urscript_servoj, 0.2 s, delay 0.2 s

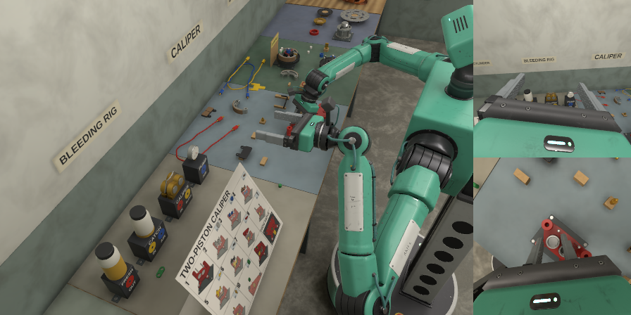R joints 76 36 -83 110 -108 71 19, 568 -51 85, 22 32 -92, 83 -56 0, 36. L joints 8 74 46 142 57 -76 -150, 444 438 499, 99 9 -7, 7 -97 -22, 110. Torso joints 634. Base. Camera 123 1072 1099, 40 -58 -71, -86 -51 -6
servoj([1.3339, 0.6243, -1.4566, 1.9273, -1.8904, 1.2369, 0.3295]) # right
rq_move(172) # right
servoj([0.1324, 1.2915, 0.7985, 2.4755, 0.9986, -1.3304, -2.6127]) # left
rq_move(0) # left
set_torso([0.634])
set_base([0.000, 0.000, 0.0000])

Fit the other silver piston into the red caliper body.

servoj([1.3348, 0.6211, -1.4571, 1.9245, -1.8893, 1.2387, 0.3300]) # right
rq_move(220) # right
set_base([0.000, 0.000, -0.0004])
